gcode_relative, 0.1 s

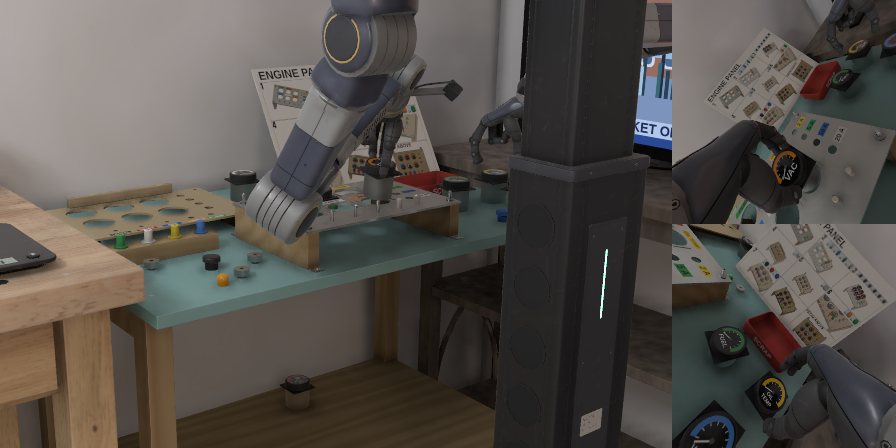R 421 -416 90, 0 0 -100, 94 34 0, 70, tips 15 4 125, 23 89 126, 6 89 126, -10 40 66, -21 39 60. L 360 -50 139, 18 0 -98, -85 50 -15, 49, tips 15 -15 124, 24 -79 125, 6 -79 125, -10 -43 56, -22 -42 51. Base. Camera -924 1022 500, 77 -58 -27, -60 -80 1

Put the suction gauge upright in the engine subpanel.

T1 G91 G1 X0.2 Y0.4 Z-0.1 A0.0 B0.0 C0.0 S70.4
T2 G91 G1 X0.0 Y0.0 Z0.0 A0.0 B0.0 C0.0 S34.5
